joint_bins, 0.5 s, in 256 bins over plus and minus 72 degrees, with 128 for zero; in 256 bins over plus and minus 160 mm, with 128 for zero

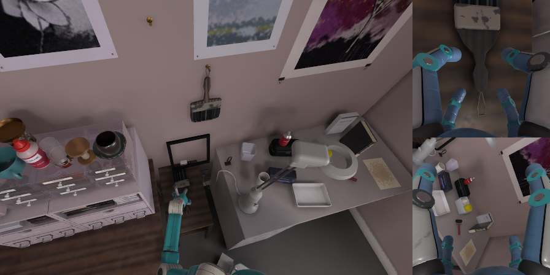R joints 44 72 25 92 122 -91 56, 403 -391 759, 46 84 -29, 89 -40 23, 126, tips 0 -73 123, 72 0 123, 0 72 123, -72 0 123. L joints -15 24 26 93 -149 58 -26, 314 605 95, 49 20 -85, 87 -3 49, 69, tips 0 41 123, 41 0 123, 0 -41 123, -41 0 123. Torso joints 486. Camera 25 334 1362, 49 24 -84, 50 -86 4

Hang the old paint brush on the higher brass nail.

128 128 128 128 128 128 128 255 128 128 128 128 128 128 128 128 128 128 128 128 157 148 106 87 135 159 137 138 128 133 129 136 128 129 128 120 129 120 128 129 128
